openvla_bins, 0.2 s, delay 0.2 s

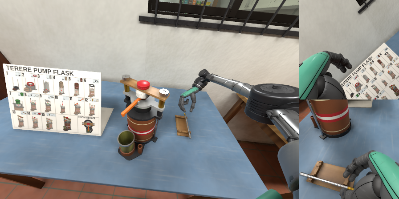R 222 60 581, 2 100 2, -99 1 14, 20, tips 15 29 125, 23 64 125, 6 64 125, -10 40 66, -21 39 60. L -452 -93 53, 3 50 86, -30 83 -47, 72, tips 15 -3 125, 24 -90 125, 6 -90 125, -10 -41 66, -22 -39 60. Base. Head -19 27. Camera 469, 8 -76 -64

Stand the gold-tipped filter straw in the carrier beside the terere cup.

126 137 135 128 128 128 53 128 128 128 128 128 128 128 128 128 128 128 128 128 128 128 128 128 128 128 128 128 190 128 128 128 128 128 128 128 128 128 128 128 128 128 128 128 128 128 128 128 128
